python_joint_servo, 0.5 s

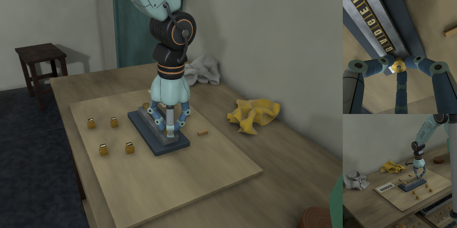R joints -11 34 102 -3 35 61, 477 92 63, 1 0 -100, 67 -74 1, 19, tips 0 -19 146, 13 10 145, -14 12 146. Torso joints 260. Base. Camera 298 -417 449, 29 79 -53, 95 -31 5
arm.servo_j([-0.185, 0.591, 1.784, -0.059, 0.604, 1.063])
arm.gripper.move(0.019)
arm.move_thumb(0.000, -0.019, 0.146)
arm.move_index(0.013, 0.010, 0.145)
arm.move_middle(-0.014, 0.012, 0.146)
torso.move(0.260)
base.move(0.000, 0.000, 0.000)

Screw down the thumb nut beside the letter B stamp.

arm.servo_j([-0.185, 0.579, 1.782, -0.052, 0.626, 0.674])
arm.gripper.move(0.031)
arm.move_thumb(0.000, -0.024, 0.147)
arm.move_index(0.021, 0.010, 0.146)
arm.move_middle(-0.020, 0.014, 0.147)
